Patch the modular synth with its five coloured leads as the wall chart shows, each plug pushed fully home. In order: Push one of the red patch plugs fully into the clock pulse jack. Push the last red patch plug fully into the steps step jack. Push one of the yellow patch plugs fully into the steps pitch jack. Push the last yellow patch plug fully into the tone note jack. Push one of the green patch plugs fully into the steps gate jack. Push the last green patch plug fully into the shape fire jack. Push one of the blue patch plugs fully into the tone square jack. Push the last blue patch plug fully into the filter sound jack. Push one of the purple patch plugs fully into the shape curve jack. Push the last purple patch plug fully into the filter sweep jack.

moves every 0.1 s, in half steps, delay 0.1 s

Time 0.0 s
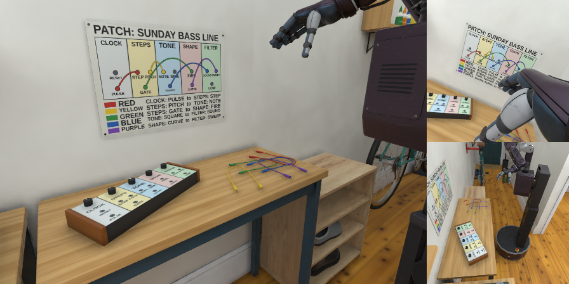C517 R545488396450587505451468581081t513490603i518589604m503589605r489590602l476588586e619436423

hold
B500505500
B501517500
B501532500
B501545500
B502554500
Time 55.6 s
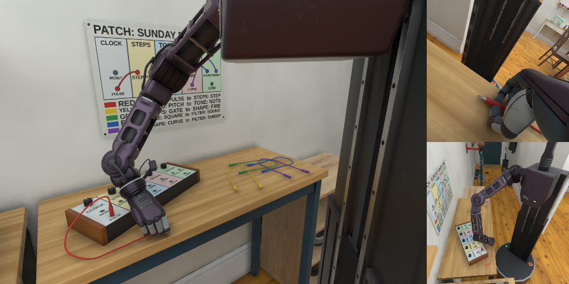C517 R469596379521596517563500422001t514528590i516546592m505536557r491534551l482533546e474500408

R538500514521500473500t501506498i501495498r500500498l500501498
R533500511523500472500e498522473
R521500506518500478500m500501499r500501498l500501498e501522477
R513500502512500486500
R506494500507500494500
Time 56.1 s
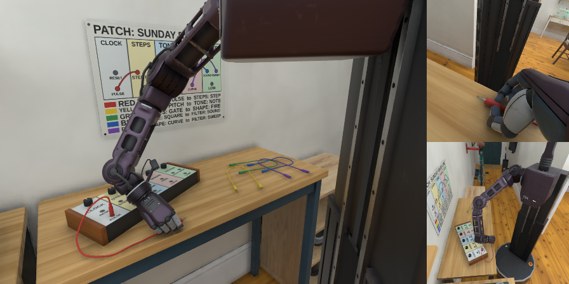C517 R477595382540586531562500422000t515528590i516546592m505537554r492534548l482534544e473504403

R504486499
R501470498
R499458498i501494497m500501499r500501499l500501500
R501448498
R502446499
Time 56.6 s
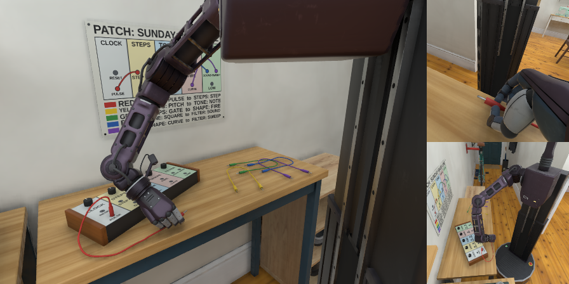C517 R478589382541585533562500422001t515528590i516546592m505538553r492535547l482535543e472498408

R502454499499500498500
R499468498t501507497i501493496r500501500
Rt501505498i501494497
hold
R501498498i501495497
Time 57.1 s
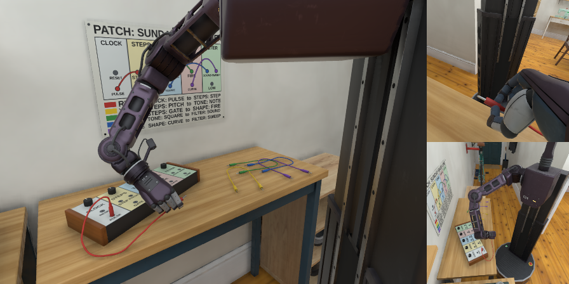C517 R478580383541585533562500422001t515528591i516545592m505538553r492536547l482535543e472493412

hold
hold
R496490501497504505500
R488478503493508511500
R481462508485514521500
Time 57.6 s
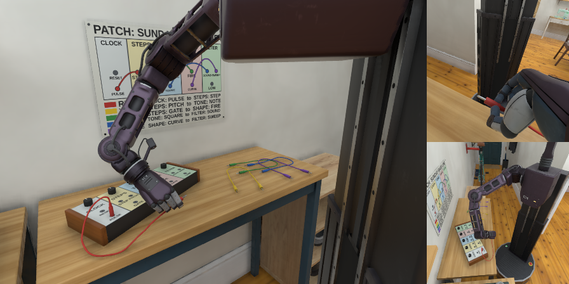C517 R477580383541585532562500421001t515528591i516545592m505538553r492536547l482535543e472492413

R478454511479520529500
R477452513477524536500t501506497i501494496
R478460511476524538500
R481470508479526542500i501495497
R485478506479526542500i501494497
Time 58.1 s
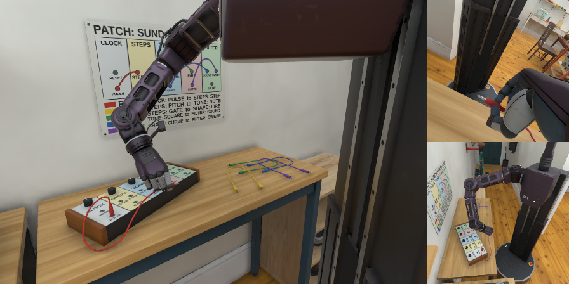C517 R470569385517598509546500411001t515528590i516545592m505538553r492536547l482535543e488480431

R488484503481526543500
R488488503484526544500t501507497i502493496
R488490501486526546500t500506498i501494497
R486490502486526546500t501507497i501493496
R486490502488526545500t501508496i500492495
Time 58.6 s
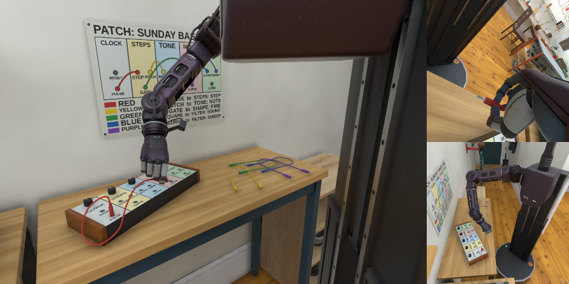C517 R466566386479598495524500403001t514528591i516545592m505538553r492536547l482535543e507478440

R484490503491526547500t502509495i502491494
R482492501495526547500t502511495i502490494
R481494499497524547500t501511494i502489493
R481494499499522540500
R484494501501518533500
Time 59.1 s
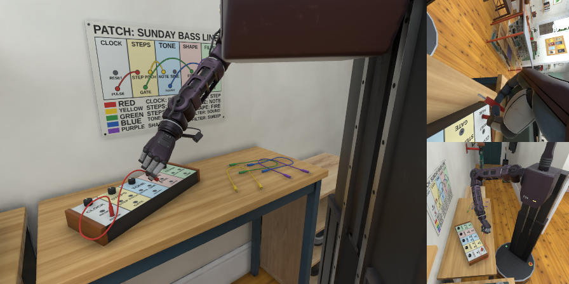C517 R460563387441581499502500400000t515529590i516545592m505538553r492536547l482535543e522482441

R483494499500516529500
R477496499501516531500
R467498501503520537500
R455500509505522538500
R434504517507524538500
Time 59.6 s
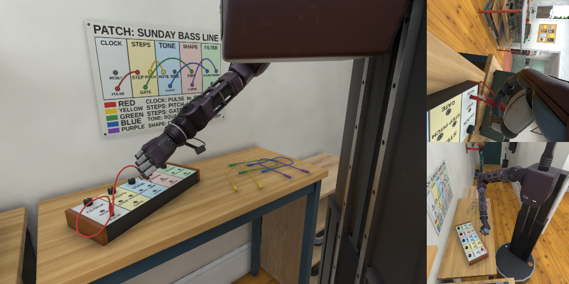C517 R453561388421561510487499401000t514529590i517545592m505538553r492536547l482535543e538498433

R420512520508520533500
R422526517505514525500
R438534510503510516500
R464534504502506508500t502511494
R485524498
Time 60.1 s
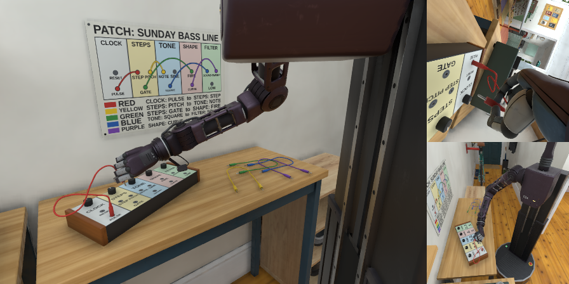C517 R436566394412542524473500404000t514529590i517545592m505538553r492536547l482535543e538518416

R497512497t503510495i501491494l500500499
Rt502507497i500494496r500500499
Rt501505498i500495497
hold
Ri501495497
